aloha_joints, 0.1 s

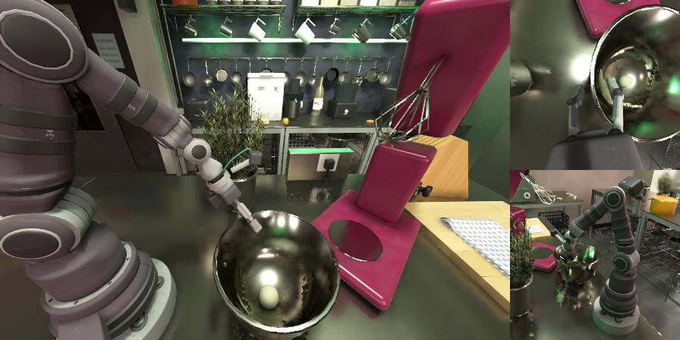R joints 24 15 27 133 28 12 2, 250 -84 123, 33 -34 -88, -25 -93 27, 40. Camera 65 -278 411, 62 60 -51, 69 -72 0
[0.422, 0.257, 0.475, 2.317, 0.484, 0.211, 0.027, 0.44]

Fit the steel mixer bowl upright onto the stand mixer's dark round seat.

[0.421, 0.256, 0.476, 2.319, 0.484, 0.211, 0.029, 0.02]
